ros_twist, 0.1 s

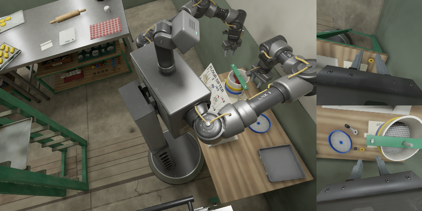R 554 -90 214, 0 0 -100, -4 100 0, 40. L 629 221 134, 0 0 -100, 97 -25 0, 36. Base. Camera -109 -432 1154, 10 48 -87, 87 -46 -15

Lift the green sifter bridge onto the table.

right_twist: {linear: {x: -0.020, y: 0.053, z: 0.042}, angular: {x: 0.00, y: 0.00, z: -1.34}}
right_gripper: {position: 0.040}
left_twist: {linear: {x: -0.003, y: 0.002, z: -0.001}, angular: {x: 0.00, y: 0.00, z: 0.00}}
left_gripper: {position: 0.036}
cmd_vel: {linear: {x: 0.000, y: 0.000}, angular: {z: 0.00}}
